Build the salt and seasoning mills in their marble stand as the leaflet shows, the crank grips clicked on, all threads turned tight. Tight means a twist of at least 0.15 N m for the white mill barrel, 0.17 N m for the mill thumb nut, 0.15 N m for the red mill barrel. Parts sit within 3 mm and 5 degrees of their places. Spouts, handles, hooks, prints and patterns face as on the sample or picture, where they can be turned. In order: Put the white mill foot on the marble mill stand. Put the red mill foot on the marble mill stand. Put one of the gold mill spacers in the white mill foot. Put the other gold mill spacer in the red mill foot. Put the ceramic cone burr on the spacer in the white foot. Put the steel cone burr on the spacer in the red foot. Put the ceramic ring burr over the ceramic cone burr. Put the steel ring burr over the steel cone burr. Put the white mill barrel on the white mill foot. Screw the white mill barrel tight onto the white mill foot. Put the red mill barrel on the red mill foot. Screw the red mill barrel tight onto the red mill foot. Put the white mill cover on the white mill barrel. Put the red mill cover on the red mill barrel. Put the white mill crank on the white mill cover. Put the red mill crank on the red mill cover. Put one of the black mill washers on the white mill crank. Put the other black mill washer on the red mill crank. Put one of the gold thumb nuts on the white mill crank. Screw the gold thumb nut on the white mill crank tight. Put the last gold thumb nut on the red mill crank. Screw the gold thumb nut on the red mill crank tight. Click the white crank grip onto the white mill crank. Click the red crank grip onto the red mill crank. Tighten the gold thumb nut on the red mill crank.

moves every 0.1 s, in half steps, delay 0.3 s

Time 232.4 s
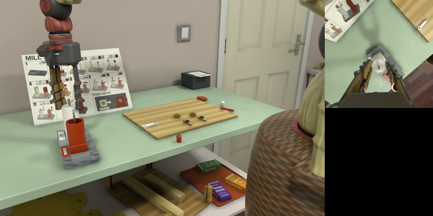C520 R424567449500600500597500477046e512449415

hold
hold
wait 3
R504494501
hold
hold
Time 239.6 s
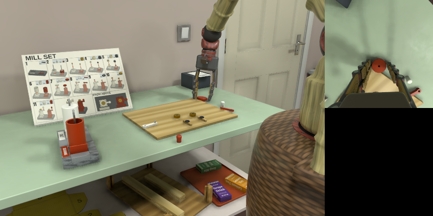C520 R540594553488599493595509469047e569463474

R499496496500500500497
hold
hold
hold
hold
hold
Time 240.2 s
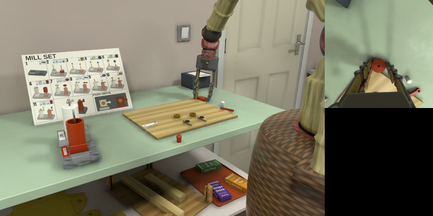C520 R540594553488599493595509469046e569463474

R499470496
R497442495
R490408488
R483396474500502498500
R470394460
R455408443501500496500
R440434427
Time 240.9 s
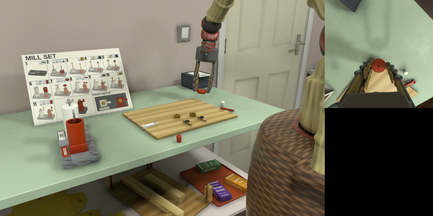C520 R539579551488599494595509469046e569453468

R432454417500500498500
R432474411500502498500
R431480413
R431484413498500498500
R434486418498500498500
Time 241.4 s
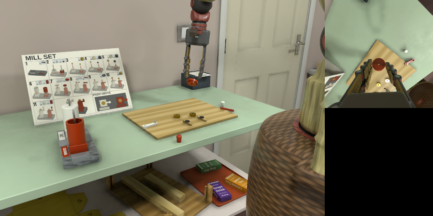C520 R523563531491600496594507468043e564438452

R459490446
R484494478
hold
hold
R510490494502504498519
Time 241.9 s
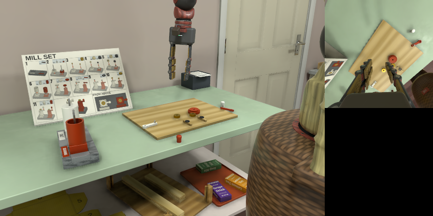C520 R511561517493600496595506468043e559433442

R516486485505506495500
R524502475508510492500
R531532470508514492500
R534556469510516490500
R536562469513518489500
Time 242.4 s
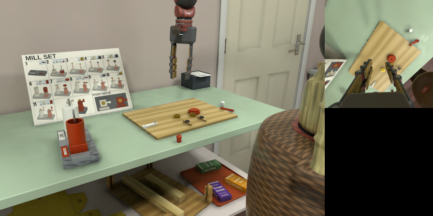C520 R515561514496600500593504463049e560431439

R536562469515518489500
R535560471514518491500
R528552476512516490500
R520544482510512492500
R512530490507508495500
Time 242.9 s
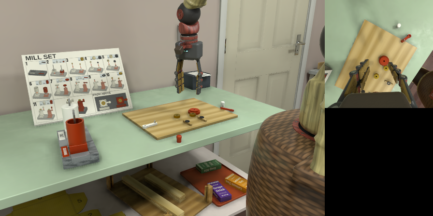C520 R523578507505599511586501449062e559433437

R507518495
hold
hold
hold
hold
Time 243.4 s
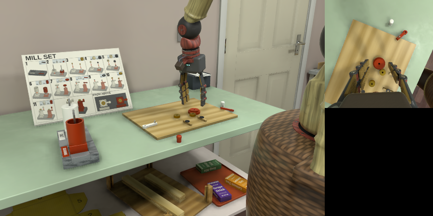C520 R525584505509599514583500445062e556436437

hold
hold
R504498501
hold
R504498501
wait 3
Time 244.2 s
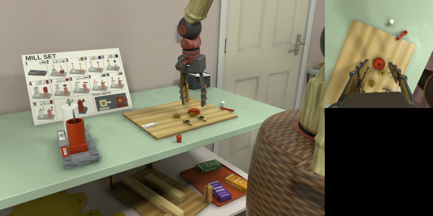C520 R526584506509599514584500445062e556436437

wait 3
R502510498500502498500
R500524498
R501532496
R500526498
R502518498
R502512498
hold
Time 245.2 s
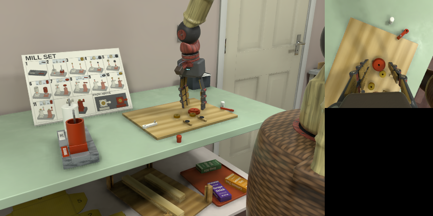C520 R525589505510598514583500444062e554439440

hold
hold
hold
R502498498500500500481
hold
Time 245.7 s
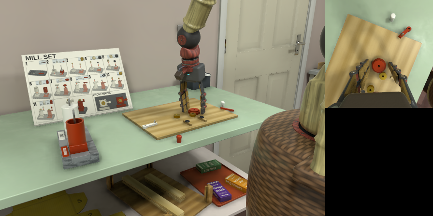C520 R525592505510598514583500444062e554440441

hold
hold
hold
hold
hold
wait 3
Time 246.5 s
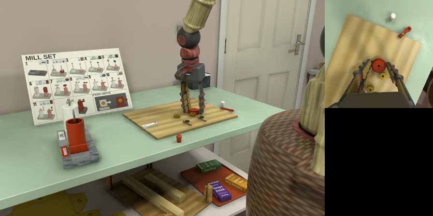C520 R525592505510598514583500444047e554440441

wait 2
R500480500500500502500
R500466500497500505500
R502460500489502514500
R504470501479506522500
R502476511473506527500
R500482518471506528500
